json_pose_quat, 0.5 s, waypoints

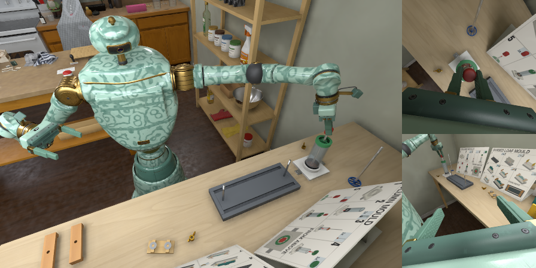R 348 -215 260, 39 88 -27, 92 -38 11, 110. L 451 729 231, 24 28 -93, 78 -62 1, 25. Base. Camera 944 163 770, -72 12 -68, 19 98 -3
{"right": {"position": [0.348, -0.215, 0.260], "rotation": [0.299, -0.643, -0.471, -0.525], "gripper": 0.110}, "left": {"position": [0.451, 0.729, 0.231], "rotation": [0.074, -0.885, -0.427, -0.170], "gripper": 0.025}, "base": [0.000, 0.000, 0.000]}

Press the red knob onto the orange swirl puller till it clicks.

{"right": {"position": [0.350, -0.214, 0.260], "rotation": [0.299, -0.643, -0.472, -0.524]}, "left": {"position": [0.451, 0.731, 0.242], "rotation": [0.071, -0.887, -0.427, -0.160], "gripper": 0.015}}
